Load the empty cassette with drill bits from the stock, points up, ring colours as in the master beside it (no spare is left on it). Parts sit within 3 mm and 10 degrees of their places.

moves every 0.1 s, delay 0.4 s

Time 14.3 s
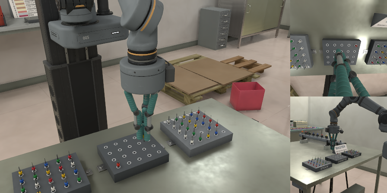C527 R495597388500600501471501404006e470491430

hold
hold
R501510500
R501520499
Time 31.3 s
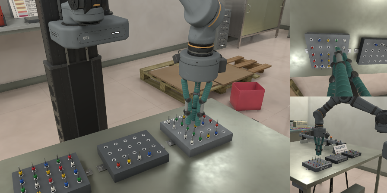C527 R533601412499600500471500404015e496494445

R500509500
R500505500
hold
hold
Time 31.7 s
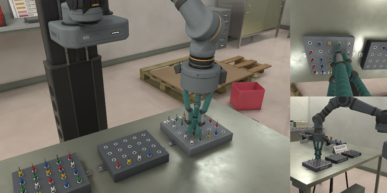C527 R534609412499600500471500404015e498500444

hold
R500500500500500500485
hold
hold
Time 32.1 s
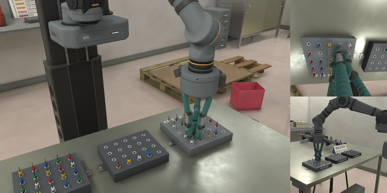C527 R534612412500600500471500404015e499502443

hold
hold
hold
hold
hold
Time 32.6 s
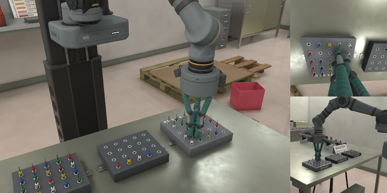C527 R534612412500600500471500404007e499502443

R499499500
R500494500
R500487500
R500478500
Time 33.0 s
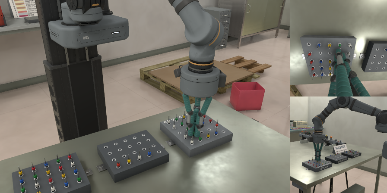C527 R534612412500600500471500404006e499502443

R498473499
R493475495
R485481490
R476488483
